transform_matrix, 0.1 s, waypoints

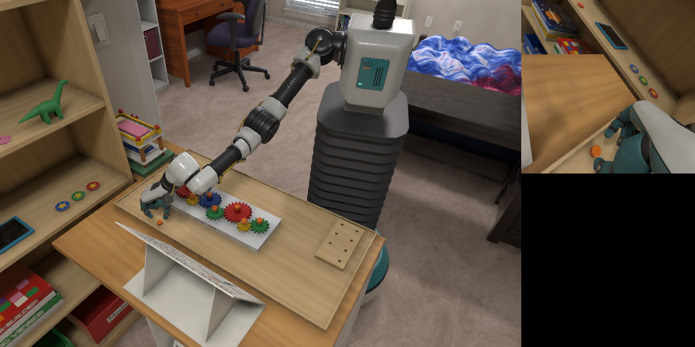R 563 -576 50, 0 -1 -100, 18 -98 1, 18, tips 15 24 124, 15 70 125, 6 43 74, -10 40 66, -21 39 60. Base. Camera 1215 -57 886, -73 -20 -65, -28 96 1
matrix: 0.983 0.181 -0.001 0.563 0.181 -0.983 -0.006 -0.576 -0.002 0.005 -1.000 0.050; gripper: 0.018; thumb: 0.015 0.024 0.124; index: 0.015 0.070 0.125; middle: 0.006 0.043 0.074; ring: -0.010 0.040 0.066; little: -0.021 0.039 0.060
base: 0.000 0.000 0.000

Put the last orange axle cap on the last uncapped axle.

matrix: 0.984 0.181 0.000 0.561 0.181 -0.984 -0.005 -0.576 -0.001 0.005 -1.000 0.031; gripper: 0.010; thumb: 0.015 0.029 0.124; index: 0.015 0.064 0.125; middle: 0.007 0.043 0.074
base: -0.001 0.000 0.000
